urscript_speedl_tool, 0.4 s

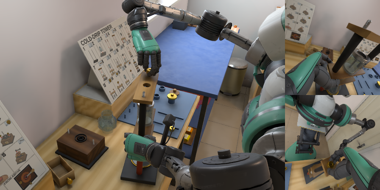R 41 406 768, -1 100 0, 48 1 -88, 18, tips 15 31 125, 23 65 125, 7 62 126, -10 40 66, -21 39 60. L 19 581 631, 13 53 84, 99 0 -16, 35, tips 15 -12 124, 15 -78 125, 6 -45 62, -10 -43 56, -22 -42 51. Base. Camera 1565, 2 55 83, 100 -4 0

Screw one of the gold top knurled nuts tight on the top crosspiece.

speedl(in_tool([0.004, -0.002, -0.001, 0.00, 0.00, 1.67]), a=5) # right
rq_move(251) # right
set_thumb([0.004, 0.024, -0.006]) # right
set_index([-0.002, -0.012, -0.003]) # right
set_middle([-0.002, -0.011, -0.004]) # right
set_ring([0.000, 0.001, -0.011]) # right
set_little([0.002, 0.004, -0.012]) # right
speedl(in_tool([0.000, 0.000, 0.000, 0.00, 0.00, 0.00]), a=5) # left
rq_move(203) # left
set_thumb([0.000, 0.000, 0.000]) # left
set_index([0.000, 0.000, 0.000]) # left
set_middle([0.000, 0.000, 0.000]) # left
set_ring([0.000, 0.000, 0.000]) # left
set_little([0.000, 0.000, 0.000]) # left
set_base([0.000, 0.000, 0.000])
